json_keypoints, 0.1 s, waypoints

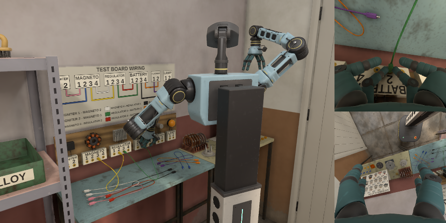R 264 -394 624, 0 0 -100, 0 100 0, 112, tips 19 -66 131, 19 66 131, -19 66 131, -19 -66 131. L 490 258 122, 31 15 -94, -45 89 0, 29, tips 19 23 109, 19 -23 109, -19 -11 132, -19 12 132. Base. Camera -946 686 692, 90 -37 -22, -38 -93 -1
{"right": {"points": [264.0, -394.8, 744.3, 263.9, -460.3, 624.1, 263.9, -328.6, 624.5], "thumb": [18.6, -65.8, 131.2], "index": [18.6, 65.7, 131.2], "middle": [-18.6, 65.7, 131.2], "ring": [-18.6, -65.7, 131.2]}, "left": {"points": [453.6, 240.0, 235.1, 479.3, 280.1, 122.2, 501.5, 236.1, 122.4], "thumb": [18.6, 22.7, 109.1], "index": [18.6, -22.8, 109.1], "middle": [-18.6, -10.8, 132.2], "ring": [-18.6, 11.6, 132.5]}, "base": [0.0, 0.0, 0.000]}

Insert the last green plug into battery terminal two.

{"right": {"points": [265.7, -394.3, 744.2, 265.5, -459.8, 624.0, 265.5, -328.1, 624.4]}, "left": {"points": [458.3, 241.8, 232.8, 484.7, 283.3, 120.5, 507.1, 238.6, 120.4], "thumb": [18.6, 23.2, 109.1], "index": [18.6, -23.7, 108.9], "middle": [-18.6, 6.3, 124.6], "ring": [-18.6, -5.6, 125.2]}, "base": [-0.1, -0.4, 0.000]}
